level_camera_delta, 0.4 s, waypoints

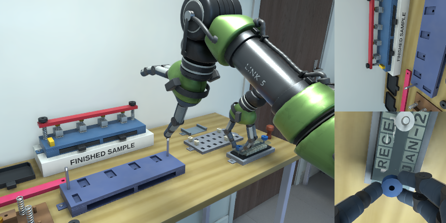R 256 416 824, 0 100 0, 78 0 -62, 15, tips 0 -17 145, 12 17 146, -12 14 146. L -15 181 570, -48 55 68, 31 83 -45, 126, tips 0 75 145, 12 -74 147, -12 -74 147. Base. Camera 471, 1 34 94, 100 -2 0

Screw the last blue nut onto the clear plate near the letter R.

R500500500500500500513t500491500i500509500m500511500 L500500500500500500500 B500500500
